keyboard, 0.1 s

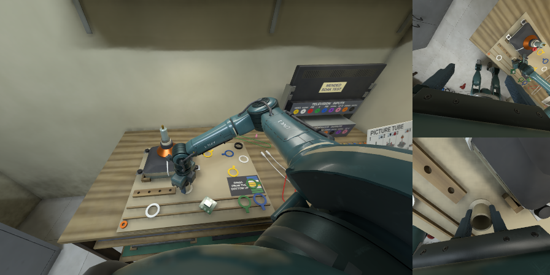R -89 553 341, 0 100 1, 42 -1 91, 35. L -416 18 199, 0 100 0, 82 0 57, 110. Base. Head -34 39. Camera 582, 0 62 78, 100 0 0

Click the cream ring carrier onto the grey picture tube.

R> r11 w1 x35
